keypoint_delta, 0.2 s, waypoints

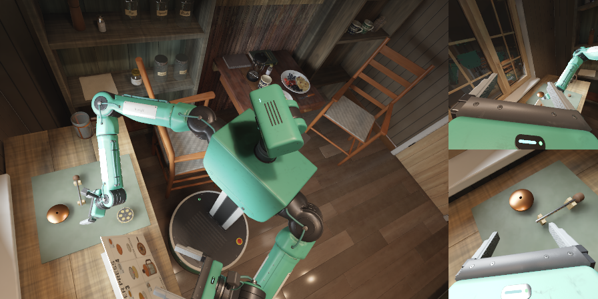R -337 1207 358, -64 76 -5, -6 1 100, 110. L 32 696 74, -94 7 34, 34 40 85, 110. Base. Camera 1311, 20 83 52, 97 -24 0

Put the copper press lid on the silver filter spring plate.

R411502492492499508506498508 L500500500500500501500500501 B500499500
